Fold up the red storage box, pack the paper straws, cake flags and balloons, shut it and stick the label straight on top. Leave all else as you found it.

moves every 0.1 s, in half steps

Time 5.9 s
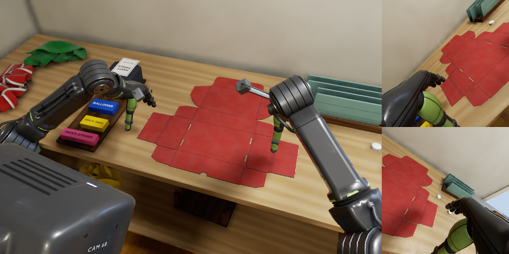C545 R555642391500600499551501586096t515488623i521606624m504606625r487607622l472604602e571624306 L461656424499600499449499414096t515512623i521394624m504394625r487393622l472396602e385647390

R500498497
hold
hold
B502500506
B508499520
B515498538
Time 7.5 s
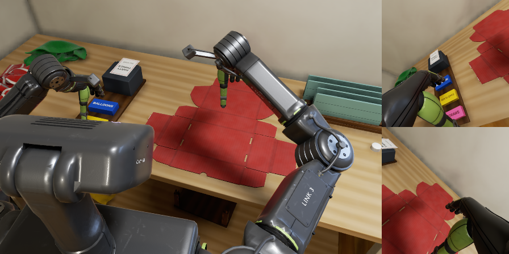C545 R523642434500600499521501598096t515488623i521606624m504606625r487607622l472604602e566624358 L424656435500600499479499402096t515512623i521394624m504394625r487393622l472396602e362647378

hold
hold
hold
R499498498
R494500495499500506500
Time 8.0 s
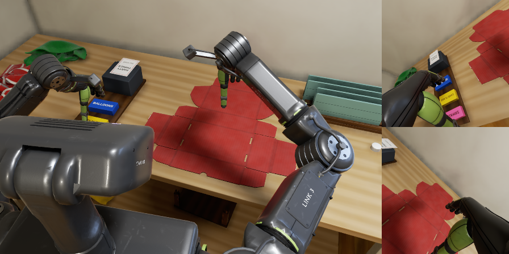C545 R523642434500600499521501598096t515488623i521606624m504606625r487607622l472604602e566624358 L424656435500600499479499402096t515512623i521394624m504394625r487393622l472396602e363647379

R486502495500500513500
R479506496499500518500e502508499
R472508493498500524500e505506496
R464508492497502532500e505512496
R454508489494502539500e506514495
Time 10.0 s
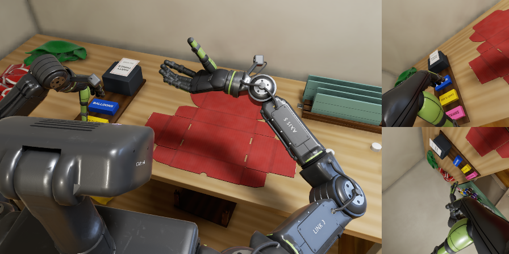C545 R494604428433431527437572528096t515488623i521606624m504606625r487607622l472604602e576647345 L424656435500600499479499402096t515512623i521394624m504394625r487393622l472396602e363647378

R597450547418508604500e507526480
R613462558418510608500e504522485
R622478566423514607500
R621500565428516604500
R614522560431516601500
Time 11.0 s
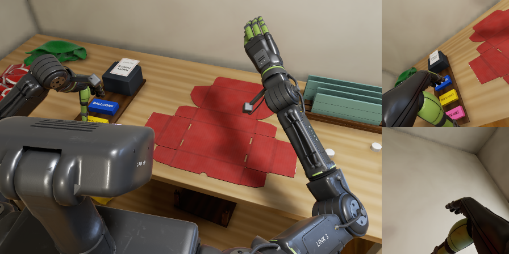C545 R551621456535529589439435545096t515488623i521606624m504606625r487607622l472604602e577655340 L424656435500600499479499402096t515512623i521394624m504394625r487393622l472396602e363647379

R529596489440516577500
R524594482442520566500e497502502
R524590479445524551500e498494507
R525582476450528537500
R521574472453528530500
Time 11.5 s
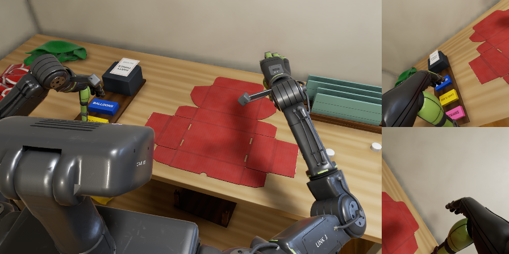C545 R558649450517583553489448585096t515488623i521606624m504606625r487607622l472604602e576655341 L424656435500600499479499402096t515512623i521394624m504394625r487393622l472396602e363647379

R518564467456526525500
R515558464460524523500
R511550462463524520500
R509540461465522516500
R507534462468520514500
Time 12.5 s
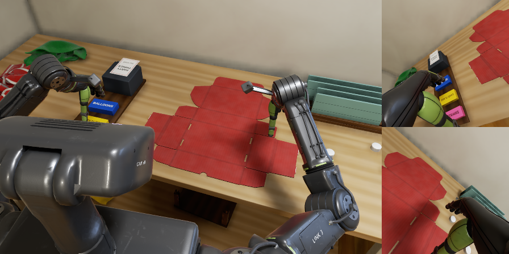C545 R561671431498600495531505595096t515488623i521606624m504606625r487607622l472604602e574654344 L424656435500600499479499402096t515512623i521394624m504394625r487393622l472396602e363647378

R500504487492506503500
R501500494496502501500
R500498497
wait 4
R500496497
hold
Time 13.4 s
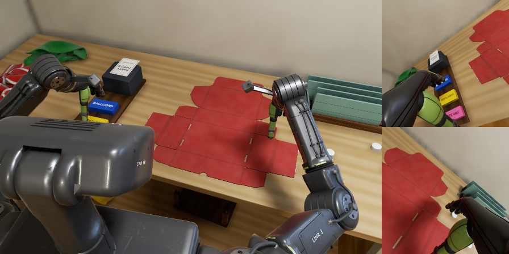C545 R561672429497600491533509594096t515488623i521606624m504606625r487607622l472604602e574654344 L424656435500600499479499402096t515512623i521394624m504394625r487393622l472396602e363647378

R500496497
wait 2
L515504506500502500500
L532512519498504501500
R500498497 L553522535496506501500
L569530546496508501500
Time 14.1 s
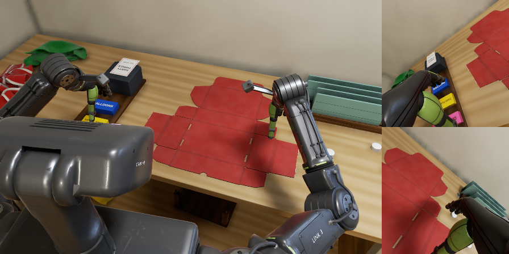C545 R561672429497600491533509594096t515488623i521606624m504606625r487607622l472604602e574654344 L430659439499600497477497403096t515512623i521394624m504394625r487393622l472396602e368648382

L580534550496508501500
L583536551497508502500
R500498497 L583536551497510502500
R503502498 L580538550496510501500
R512514496 L577542550497506500500
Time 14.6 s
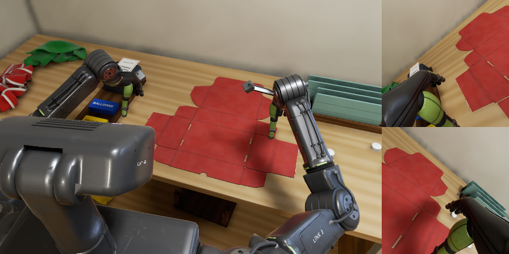C545 R562672429497600491533509594096t515488623i521606624m504606625r487607622l472604602e574654344 L452669453497600492468491406096t515512623i521394624m504394625r487393622l472396602e390649391

R525530494 L572552546500504500500
R540548493 L564562542
R548560491 L555564537
R542552493 L542554526502500499500
R528536494 L528538517
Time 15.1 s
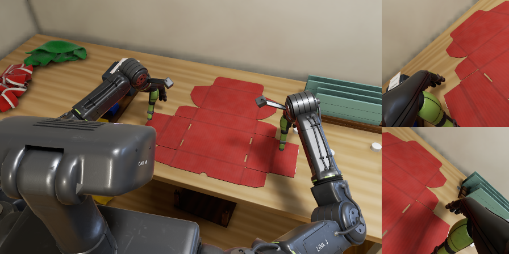C545 R571684427497600491533510594096t515488623i521606624m504606625r487607622l472604602e577659337 L467683464496600491467490406096t515512623i521394624m504394625r487393622l472396602e408651394

R512516496 L510518507
L501504502
hold
hold
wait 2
L496496498
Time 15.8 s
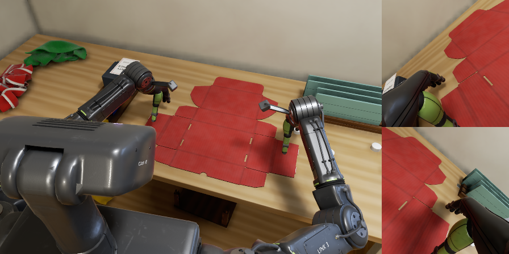C545 R574687427497600491533509594096t515488623i521606624m504606625r487607622l472604602e577660336 L470687466497600492466491406096t515512623i521394624m504394625r487393622l472396602e410652393

R496496501 L495496496
hold
hold
hold
R499508496 L499506498
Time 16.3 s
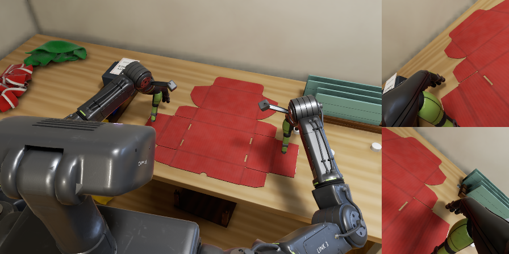C545 R574687427497600491533509594096t515488623i521606624m504606625r487607622l472604602e577660337 L470687465497600492466491406096t515512623i521394624m504394625r487393622l472396602e409652393

R499518496e502502493 L499516498
R499528496 L499526498
R499532496 L499532498
R499532496497502500500 L498530497
R500522497 L498520497
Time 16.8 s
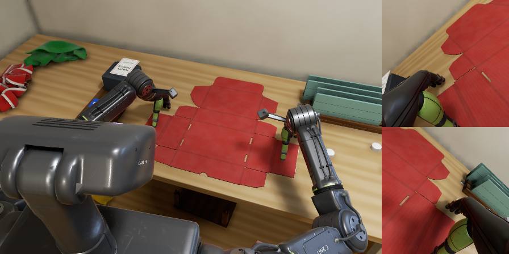C545 R574695427497599490534510594096t515488623i521606624m504606625r487607622l472604602e577662335 L470694465497600492466491406096t515512623i521394624m504394625r487393622l472396602e410655392

R498510497500500500500 L496510498
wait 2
R497496500
hold
R497498500 L499500498
R499502498
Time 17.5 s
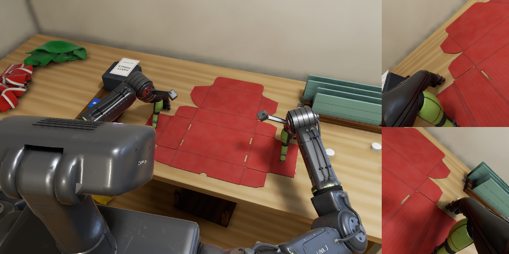C545 R574697426497599490534510594096t515488623i521606624m504606625r487607622l472604602e577662334 L470696465497600492466491406096t515512623i521394624m504394625r487393622l472396602e410656392

L499502498
R498502497 L499502498
R496502498 L498504497
R498502497
R495502494 L495502494
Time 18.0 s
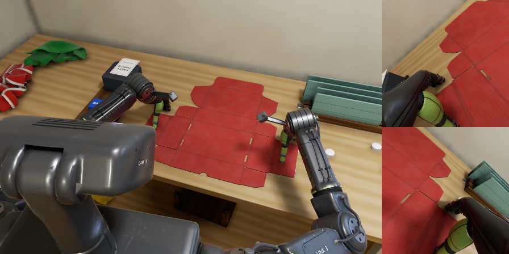C545 R574698426497599490534510594096t515488623i521606624m504606625r487607622l472604602e577663334 L470697465497600492466491406096t515512623i521394624m504394625r487393622l472396602e410656392

R494502489 L492502486
R492502479 L491504474
R489502468 L488504464
R488500454m500497501 L485504449
R485500444 L484506435498502501500
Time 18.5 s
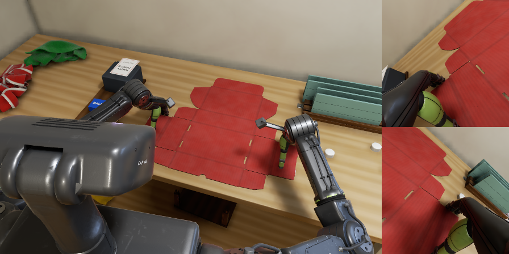C545 R572698420497600491534509594096t515488623i521606624m504608625r487607622l472604602e579664328 L468698458497600493466492406096t515512623i521394624m504392625r487393622l472396602e403661389

R485500436498502501500 L483504428
R484500432 L482502426m500503501
R484498432m500497501 L482500426
R484498432 L482500426
R484498432497502500500 L482500426497502500500m500503501
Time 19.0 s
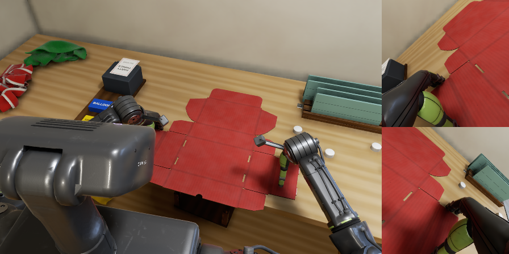C545 R569698403497600491535509593096t515488623i521606624m504606626r487607622l472604602e585664313 L464698438497600493466492406096t515512623i521394624m504393625r487393622l472396602e391667384

R483498433m500498500 L485500429
R484498435 L487500442498502501500
R485498439 L490500460m500503500
R489496451 L494500479
R491498464 L497502492
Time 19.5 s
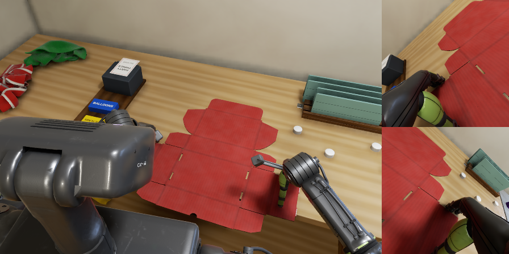C545 R565698387497600491536510593096t515488623i521606624m504605625r487607622l472604602e590658299 L461698426497600493465492407096t515512623i521394624m504395625r487393622l472396602e385670380

R494500482
Rm500500499
Rm500499500 Lm501501501
hold
Rm500499501 Lm501500501
R499498498e493518500
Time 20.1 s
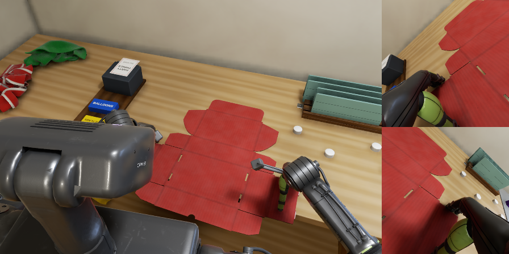C545 R565698384497600491536510593096t515488623i521606624m504606625r487607622l472604602e591657298 L461698425497600493465492407096t515512623i521394624m504395626r487393622l472396602e385670380

Re486536501
R499500498500502500500e480544500
Re481536502 Lm500499500
hold
Rm499500500
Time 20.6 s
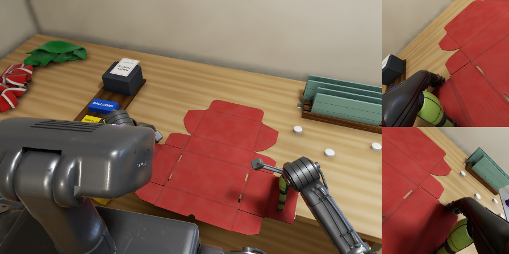C545 R565698384497600491536509593096t515488623i521606624m504607625r487607622l472604602e587665298 L461698425497600493465492407096t515512623i521394624m504394625r487393622l472396602e385670380

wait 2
Rt501500500 Lm500499500
Rt520512503i501507497m500503500r500501500
Rt550542496i503520489m500513499r499509497l499502499
Rt558571477i504528482m500528491r498516493l495508495 Lm500498500
Rt532587458i505530476m500538481r496529483l491514489
Rt494575457m501526484l491514487
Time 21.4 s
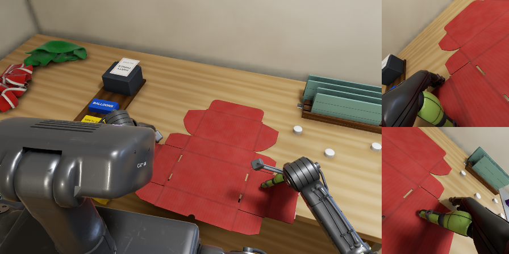C545 R565698384497600491536510593061t580557602i525631609m504636616r485626614l467612597e587665298 L461698425497600493465492407096t515512623i521394624m504394625r487393622l472396602e385670380

Rt479545473i502511489m501513489r497519485
Rt482519490i500505494m500507493r499509491l497504495
Rt489507497r499505494l498503496
R499494498i500503496r500500499 L500498500
R500482500500498500500m500501499r500499500l499503496 L504484499
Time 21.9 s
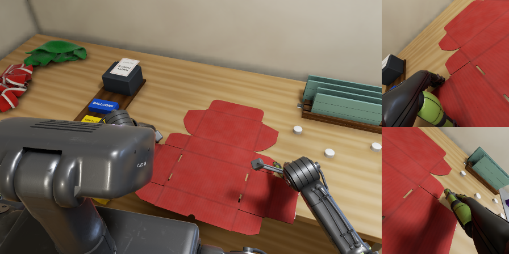C545 R565698384497600491536510593028t556603575i526640601m504653602r483642601l461619590e587665298 L461698425497600493465492407096t515512623i521394624m504394625r487393622l472396602e385670380

R504470505503494500500r500503496 L514468495497502500500m500498499
R513468510504486499500 L536462481502506499500m500500499
R524476515507478500500 L557470463503510498500m500501500
R533486521510472500500 L577484445503512498500
R539496526513466500500 L587496436503514498500
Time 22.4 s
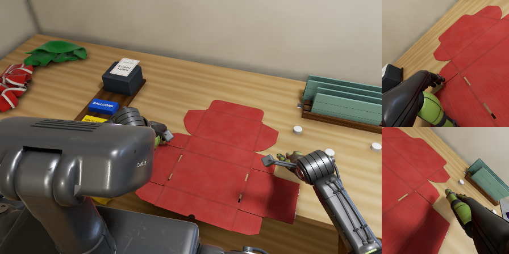C545 R570692388498600495521505598028t555604575i526640601m504653602r483642601l461619589e589660296 L473691419497600494459493409096t515512623i521394624m504393625r487393622l472396602e395670383

R539500529513464500500 L590502433505514496500
R539500529513466500500 L590504433505514496500
R536500528514466499500 L590502433505514496500e572506499
R537500527514464499500 L587502433503514498500
R539500529513464500500 L587502436505514496500
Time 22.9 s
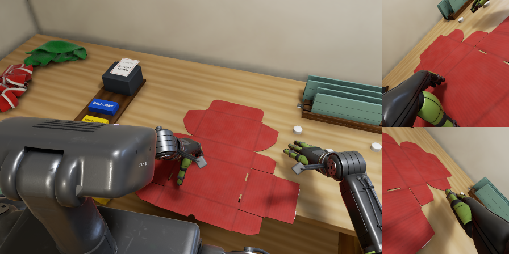C545 R581693397496600506488494599028t555604575i526640601m504653602r483642601l461620589e590659296 L499692401499600498447498415096t515512623i521394624m504393625r487393622l472396602e414672383

R537504530513464500500 L582504439505512496500
R533516531514464499500 L558512454505508496500
R528530534516462501500 L536520468505506496500
R522540536515462504500 L515526484505504496500
R516542535514464505500 L502526493508502497500
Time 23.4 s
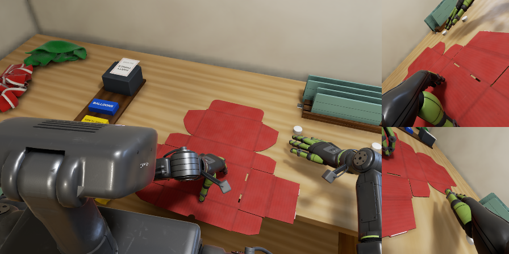C545 R589699406489598517456480587028t555604575i526640601m504653602r483642601l461620589e585665308 L513697390502600503440503420096t515512623i521394624m504393625r487393622l472396602e425675379

R510540530514472505500 L495520496511500494500
R504534522510480503500 L495512494514500495500
R499528518507484502500 L494512492518500494500
R498524517504488502500 L495514494520500493500e485508496
R496520515504492502500 L494514495515500494500
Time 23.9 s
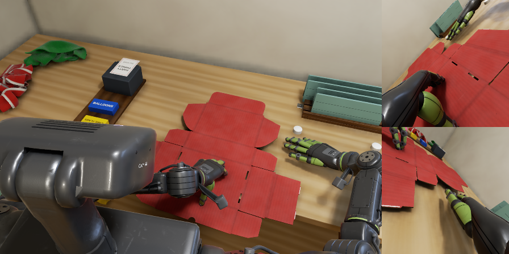C545 R590708413481596522441471576028t555604575i526640601m504653602r483642601l461620589e579668323 L513699390507599515441516421096t514513623i521394624m503393625r487393622l472396602e422677378

R494516515503494500500 L495514496512500496500m501501501
R484510519503496500500 L496516498508500497500m501502501
R476504525 Lt502499500
R461500534
R449498543
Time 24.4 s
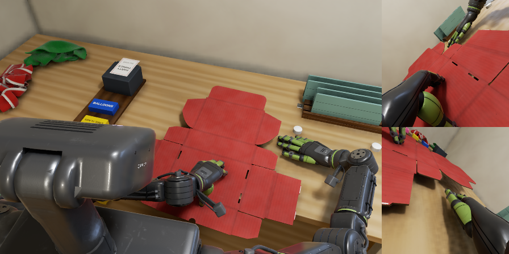C545 R585711419479595523439469573028t555604575i526640601m504653602r483642601l461620589e576668329 L513699389510597523442525423096t514513622i521394624m503393625r487393622l472396602e421678377

R443498550 Lt503498501m502503501
R446498548
R457498537
R471496524 Lt503497501
R484496512500500500500 Lt503497501
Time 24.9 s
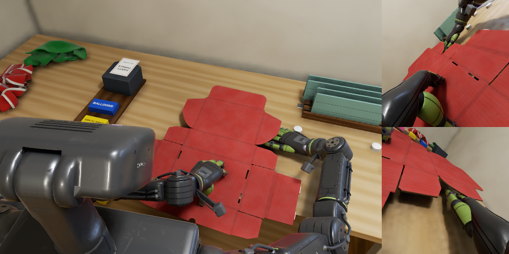C545 R572712430479595523439469573028t555604575i526640601m504653602r483642601l461620589e570669336 L513699390510597523442525423096t514513622i521394624m504393625r487393622l472396602e421678378

Lm502503501
Lm502504501
Lt504496501
Lt502487503i500506501m501509501r500507500l500505503
L497512500495500504500t501488502i500512501m500513500r500512500l500509505
L498510501489500506500i500507500r500512500l500509504
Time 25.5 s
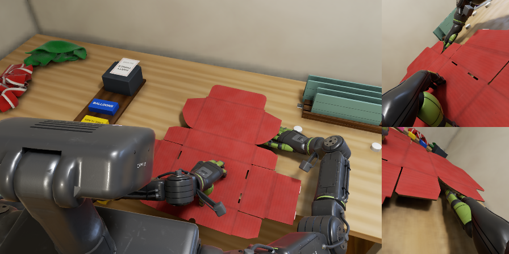C545 R572711431479595523439469573028t555604575i526640601m504653602r483642601l461620589e570669337 L513699389509597521441522422095t514510623i521403625m504397624r488403622l472402606e422678378

L501506504480500507500t501489502i500505500m500513501r500505500l500504502
L502504506477500510500t501491501i500504500m500507501r500503500l500501501
L502500506477500510500t501492501m501507501
L500500503479500508500m501507501
Ri501504495 L500502500485500506500t500497500m501502501
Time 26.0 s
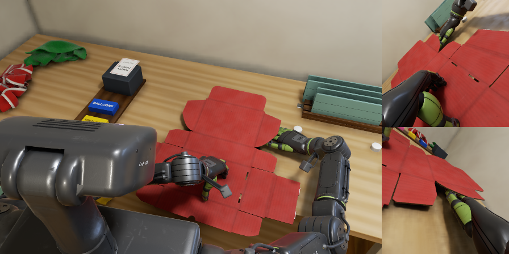C545 R572712431479595523439469573028t555604575i526640601m504653602r483642601l461620589e570670336 L514698390502600504441504420080t515500624i521408625m503402624r488407622l472405607e425676379

L498506497491502504500t501482501i500509501m501507501
R497492500500498500500i501504494 L496514495t501468498i500517500m501510500
R498486504500494500500i500504494 L495520496t500503500i500498500m501507501
R494474512500486500500i500504494 L493524498t500513499i500494500m501505501
R486462518499478498500i500504493 L493526498t500522499i501491500
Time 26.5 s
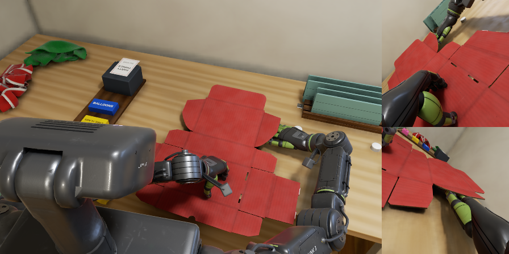C545 R571708432477595521434469568029t555604575i527642598m504653602r483642601l461620589e569667340 L515698390503600503440504420065t515491625i521413626m504407625r488407622l472405607e426676379

R471458511498472497500i500504493 Lt500519498i501491499
R456460501498472497500i501504492 L493526498t500514498i501491499
R445470486498474497500t502501498i501504493 Li500494499
R439480475498476497500i500500499 Lt497504500m501497503
R442494466496482495500t504500498i500498504 L494522495495500504500t498501500i500501500m501496503
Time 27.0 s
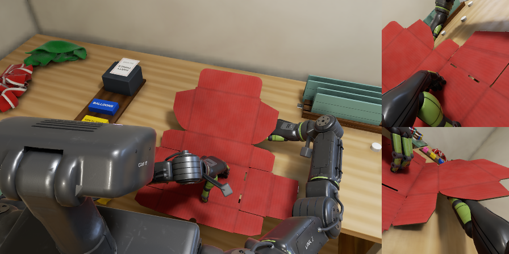C545 R559701430476596514419472551030t552605575i527646592m504653602r483642601l461620589e568663345 L515698391502600503441504420083t516506623i521403625m503412624r488407622l472405607e426676378

R446504461496486495500t503500498 Lt498499500i500504501m502495503
R450504460498488497500i500497503 Lt498497500m502494502
R451498461499486498500t503499499 Lt498496500m502493502
R454494465499482498500 Lt498495501
R457494469499480498500t507498500 Lt498494501m502493503
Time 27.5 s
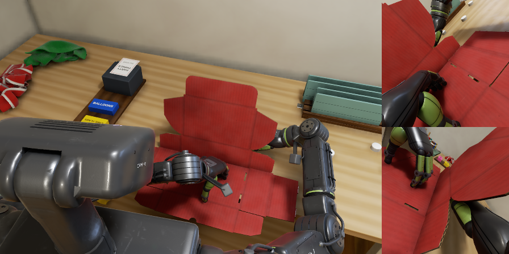C545 R546701420477597508412475540027t550606574i527643596m504653602r483642601l461620589e569670338 L514698390502600503441503419080t515505623i521407626m504411625r488407622l472405607e426676378

R463498473500480500500 Lt498493501m502492503
R470502477502482499500t509497500i500500501 Lt498492501m502492502
R480502483502488499500 Lt498492501m502491502
R491504492t508497499 Lt498491501m502491501
R507502502500500500500t508497499 Lt498490501m503491501
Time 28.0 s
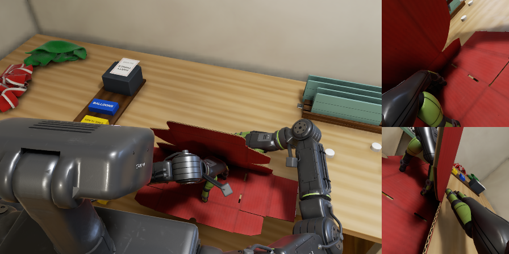C545 R541701416476597506408475531028t555604574i527643597m504653602r483642601l461620589e568672337 L514698390502600502441503419080t515503624i521407626m504409626r488407622l472405607e426676378

R525504514500506500500 Lt498489501m503490501
R545508524502514499500
R559514529500518497500 Lt499488501
R570520523500518497500t505498501r500499500
R577522513499512496500r499503496 Lt499487501m501495500
